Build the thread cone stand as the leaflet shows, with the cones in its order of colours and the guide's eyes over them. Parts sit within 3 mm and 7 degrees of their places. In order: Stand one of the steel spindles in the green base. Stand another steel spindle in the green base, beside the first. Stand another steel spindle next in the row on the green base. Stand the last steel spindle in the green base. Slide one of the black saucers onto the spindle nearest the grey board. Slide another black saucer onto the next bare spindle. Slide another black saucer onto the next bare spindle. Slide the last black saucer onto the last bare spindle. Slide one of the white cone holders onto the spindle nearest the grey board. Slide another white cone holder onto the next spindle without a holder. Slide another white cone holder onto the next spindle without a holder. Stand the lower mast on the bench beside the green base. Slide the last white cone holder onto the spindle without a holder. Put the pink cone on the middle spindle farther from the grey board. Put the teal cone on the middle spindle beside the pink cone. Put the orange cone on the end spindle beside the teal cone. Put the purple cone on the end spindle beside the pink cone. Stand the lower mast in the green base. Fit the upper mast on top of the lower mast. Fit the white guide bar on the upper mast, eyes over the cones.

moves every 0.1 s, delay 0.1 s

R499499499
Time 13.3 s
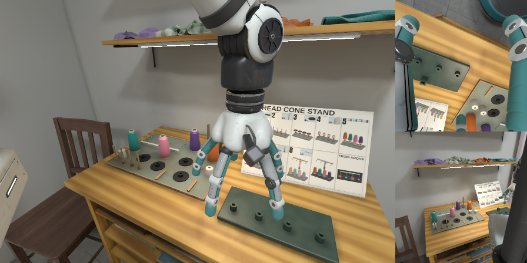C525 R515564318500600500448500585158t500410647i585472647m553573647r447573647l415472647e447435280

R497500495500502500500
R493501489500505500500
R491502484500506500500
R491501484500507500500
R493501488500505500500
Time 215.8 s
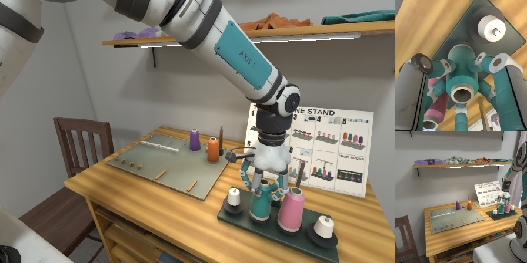C525 R539592343500600500567500574043t500473647i527491646m517525647r482525647l473491646e462477301

R499496499t500497500i503499500m502502500r498502500l497499500
R500491499t500492500i507498500m504506500r496505500l494498500
R500484500t500490500i509497500m506507500r494507500l491497500
R499475500t500489500i510497500m506508500r494508500l490497500
R498469502m504505499
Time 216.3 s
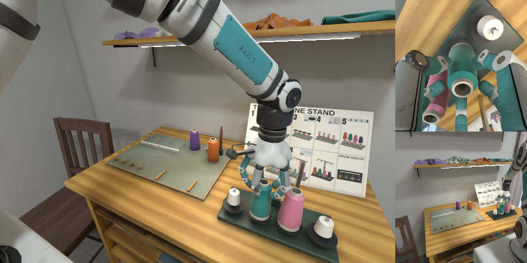C525 R539589343500600500567500574055t500465647i533489646m521530647r479529647l468490647e460476300

R494470515i503499500m501502499r498502499
R489478530500499500500
R485490543
R482500549500499500500
R482506551
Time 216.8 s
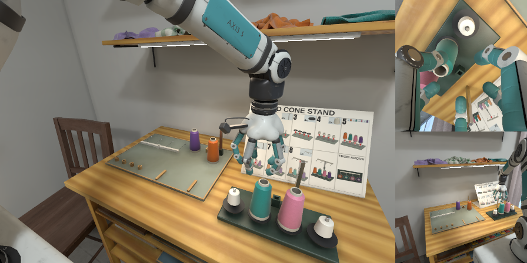C525 R535577354500600500566500575067t500458647i540487646m524534646r475534646l461488647e456475303

R482507551500499500500
R482507551
R482507551501499500500
R482507551501499500500
R482507551501499500500
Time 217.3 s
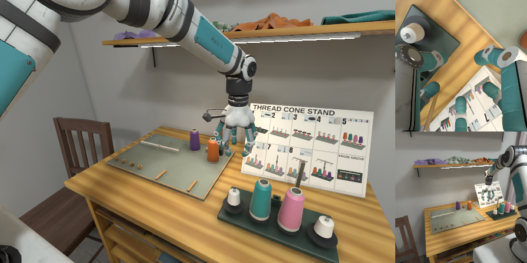C525 R525581382500600500565500576068t500458647i540487646m524534646r475534646l461487647e457482316

R482508550501499500500
R482508550501499500500
R482508550500499500500
R483507549500499500500
R485506541501499500500
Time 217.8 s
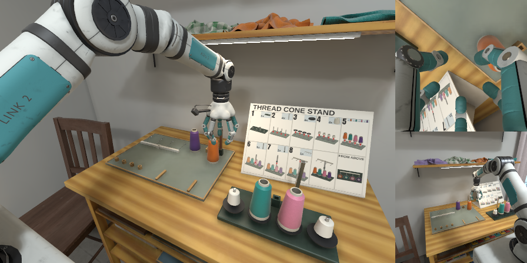C525 R515585410500600499564500577068t500458647i540487646m524534646r475534646l461488647e457494332

R489504531501499500500
R494501516
R498500504
hold
hold
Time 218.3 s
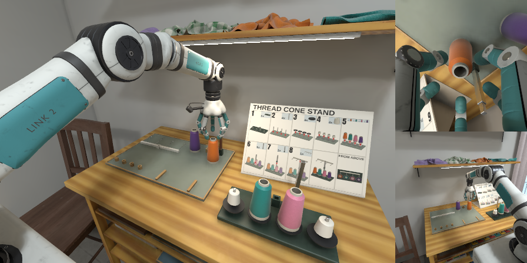C525 R510588424500600500563500578068t500458647i540487646m524534646r475534646l461488647e456504340

hold
hold
R501499499
R502499498
hold
hold
